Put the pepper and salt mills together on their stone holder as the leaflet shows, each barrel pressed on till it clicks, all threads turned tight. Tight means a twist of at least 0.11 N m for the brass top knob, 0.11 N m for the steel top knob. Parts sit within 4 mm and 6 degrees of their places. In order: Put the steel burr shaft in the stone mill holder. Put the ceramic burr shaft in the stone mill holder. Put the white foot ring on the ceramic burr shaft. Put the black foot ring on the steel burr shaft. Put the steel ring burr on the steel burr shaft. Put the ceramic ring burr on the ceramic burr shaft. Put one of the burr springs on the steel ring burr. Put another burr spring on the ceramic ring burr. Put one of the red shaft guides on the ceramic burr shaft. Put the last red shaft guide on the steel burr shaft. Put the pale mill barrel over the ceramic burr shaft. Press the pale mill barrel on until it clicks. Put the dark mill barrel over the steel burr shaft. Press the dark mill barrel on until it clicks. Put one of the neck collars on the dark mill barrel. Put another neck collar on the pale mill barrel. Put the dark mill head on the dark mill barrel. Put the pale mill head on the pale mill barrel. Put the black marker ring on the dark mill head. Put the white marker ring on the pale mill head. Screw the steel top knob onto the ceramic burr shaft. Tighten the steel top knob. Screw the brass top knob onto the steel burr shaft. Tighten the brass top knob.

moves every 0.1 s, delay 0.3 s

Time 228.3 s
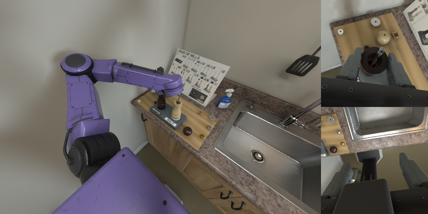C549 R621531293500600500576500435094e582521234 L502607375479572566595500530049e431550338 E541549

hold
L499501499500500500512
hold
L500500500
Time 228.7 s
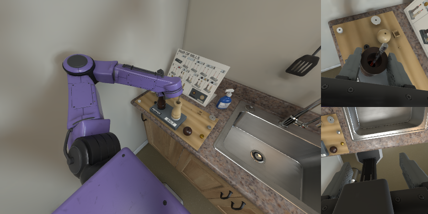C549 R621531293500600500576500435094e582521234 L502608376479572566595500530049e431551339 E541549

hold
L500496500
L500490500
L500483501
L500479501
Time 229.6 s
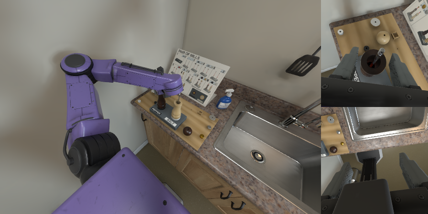C549 R621531293500600500576500435094e582521234 L502604376479572566595500530061e431549337 E541549

L500500500500500500467
hold
hold
hold
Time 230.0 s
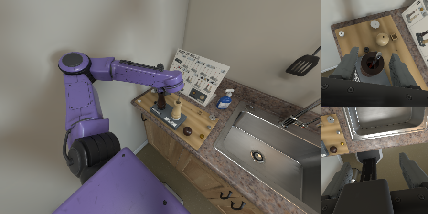C549 R621531293500600500576500435094e582521234 L502602376479572566595500530061e430548337 E541549

L500502500
L500505500
L499508501
L499509502
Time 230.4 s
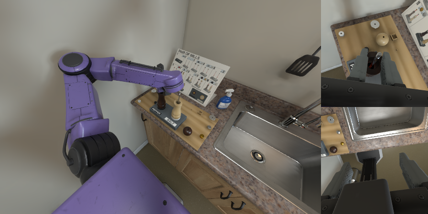C549 R621531293500600500576500435094e582521234 L502602376479572566595500530028e430548337 E541549

L499509503
L499512503
L499513504
hold
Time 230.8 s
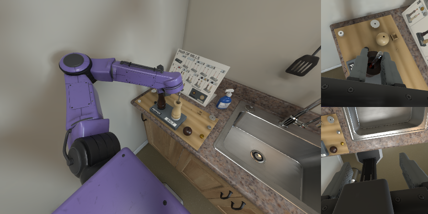C548 R621531294500600500576500435094e582521234 L502603376479571567595500530028e431549338 E541549

hold
hold
L499504502
L499495501498500500530
L497482506498501500500
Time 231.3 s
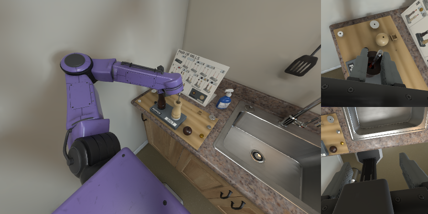C548 R621531294500600501576500435094e582521235 L502603377479571568596499530028e431549339 E541549

L494470514500503500500
L490463525501507500500
L486466536501511500500
L483481548499513500500
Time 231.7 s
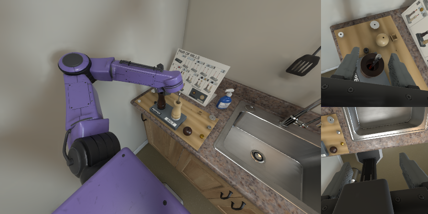C549 R621532293500600500576500435094e582521233 L501599377480572567596500529058e429548336 E541549

L481497556497514499500
L481514557496513499500
L483526554495513499500
L486537546496512500500
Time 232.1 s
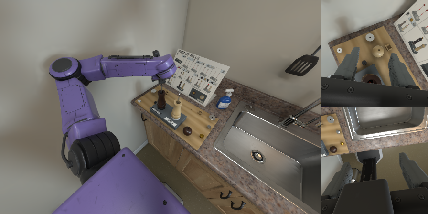C549 R621531293500600500576500435094e582521234 L496591392489572568599500516058e421554334 E541549

L489545540498511500500
L491551534500509500500
L492556531500507500500
L493558529
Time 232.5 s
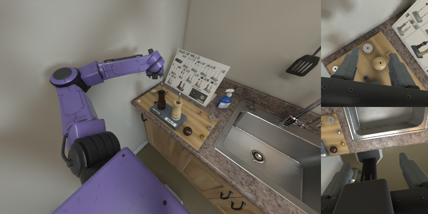C549 R621531293500600500576500435094e582521234 L491602408499576565600500502058e418561334 E541549

L493558527
L494553524
L495546520499500499500
L497531513
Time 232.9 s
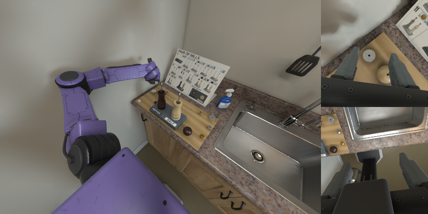C549 R621531293500600500576500435094e582521234 L489620418502576565600501496058e419564335 E541549

hold
hold
hold
hold
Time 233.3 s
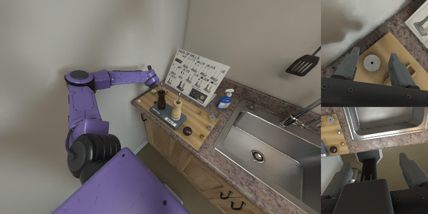C549 R621531293500600500576500435094e582521234 L487632424503577564600500496058e423565338 E541549

hold
L501510500
L501519500
L501525500
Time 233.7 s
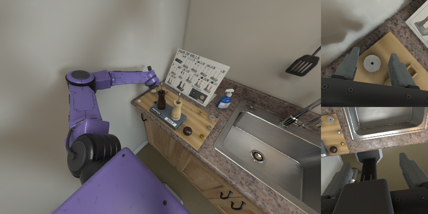C549 R621531293500600500576500435094e582521234 L487632424503577564600500496058e423565338 E541549

L500524500
L501520499
L500515499
L500509499
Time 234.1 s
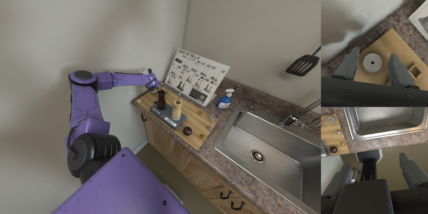C549 R621531293500600500576500435094e582521234 L487639424503577564600500496058e425566339 E541549

hold
hold
hold
L500500500500500500460
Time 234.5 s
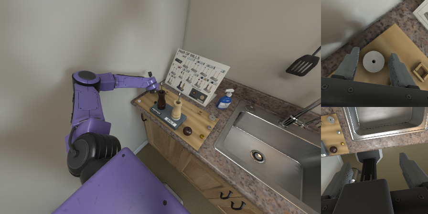C549 R621531293500600500576500435094e582521234 L487643424503577564600500496058e426566340 E541549

L500500500500500500460
L500500500500500500460
L500500500500500500490
L501497499500500500490
L501483495500500501490
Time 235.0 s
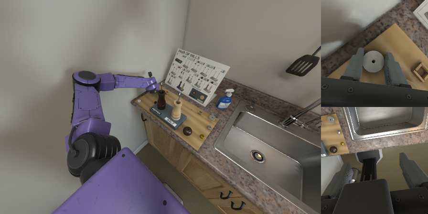C549 R621531293500600500576500435094e582521234 L487643424503577564600500496040e426566340 E541549

L502466490
L503449484500501500500
L503439479500501500500
L504434475500502500500
L504433473
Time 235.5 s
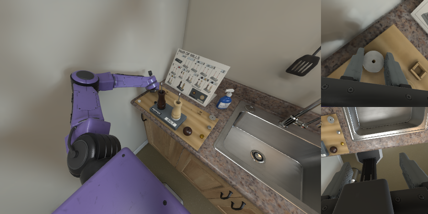C549 R621532293500600500576500435094e582521234 L488637422502577564600500496040e423565337 E541549

L505434471
L506436468500501500500
L507438464500502500500
L508440460
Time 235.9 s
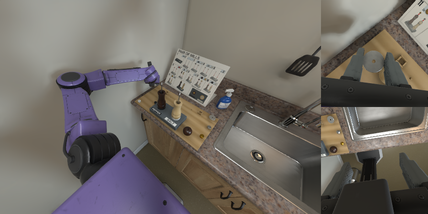C549 R621531293500600500576500435094e582521234 L489615414504576564600500494040e416565333 E541549

L511443456
L515449452
L520457448500498501500e509479502
L524467445499497501500
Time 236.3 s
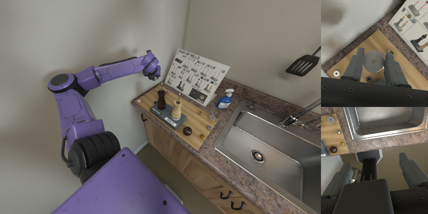C549 R621531293500600500576500435094e582521234 L491595402505576564600499492040e413564331 E541549

L525483447
L524498454499498500500
L516506469
L508506484500499500500
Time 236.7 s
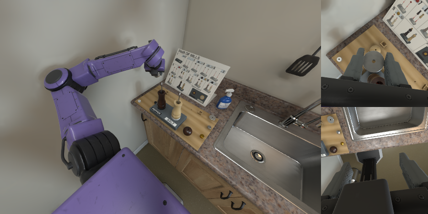C549 R621531293500600500576500435094e582521234 L498581386504576565600500494040e416556332 E541549

hold
hold
hold
hold
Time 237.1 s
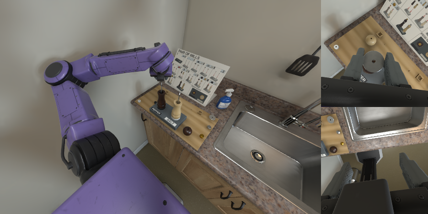C549 R621531293500600500576500435094e582521234 L503582376503576564600500496040e419553332 E541549

L501502499
L501504499
L500507500
L500507500
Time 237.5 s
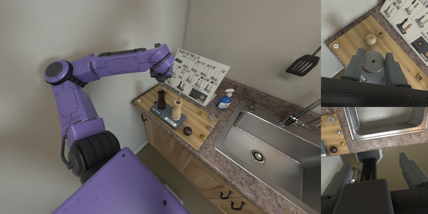C549 R621531293500600500576500435094e582521234 L503582376503576564600500496040e419553332 E541549

hold
hold
hold
hold
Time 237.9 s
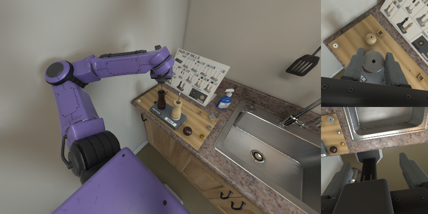C549 R621531293500600500576500435094e582521234 L503585376503576564600500496040e419554332 E541549

L500514500
L500528500
L500539500
L500539500
L500531500
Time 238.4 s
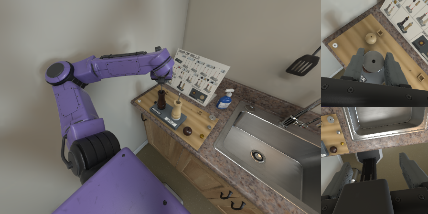C549 R621531293500600500576500435094e582521234 L503588376503576564600500496040e418555333 E541549

L499523499
L500517499
L500514499
L500510499
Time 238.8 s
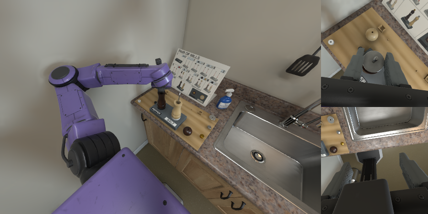C549 R621531293500600500576500435094e582521234 L503599376503576564600500496040e418559333 E541549

hold
hold
hold
L500500500500500500516
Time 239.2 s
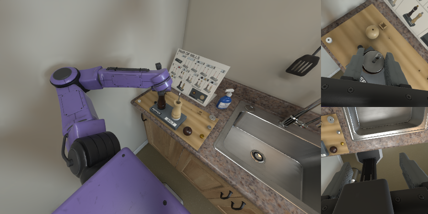C549 R621531293500600500576500435094e582521234 L503603376503576565600500496040e418560334 E541549

hold
hold
hold
L501492497500500500510
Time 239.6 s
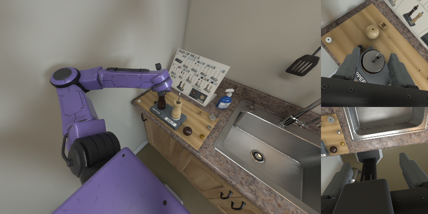C549 R621531293500600500576500435094e582521234 L503603376503576564600500496056e418560334 E541549

L503478493500501500500
L508463486500502500500
L516452481500504500500
L528454478498507500500
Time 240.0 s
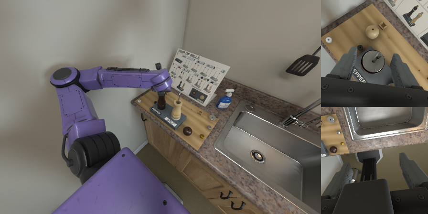C549 R621531293500600500576500435094e582521234 L503601375503576564600500495066e418559333 E541549

L543467478496510501500
L555484481495513501500
L563500486496514501500
L566511489498516500500
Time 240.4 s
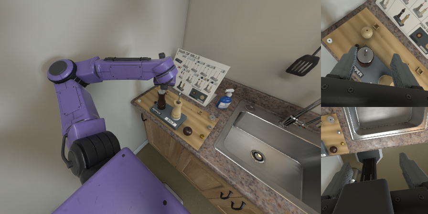C549 R621531293500600500576500435094e583521234 L511587369507577563599500489066e423550334 E541549

L567519491500516499500
L566523492502517498500
L564526493503516498500
L562530493504516498500
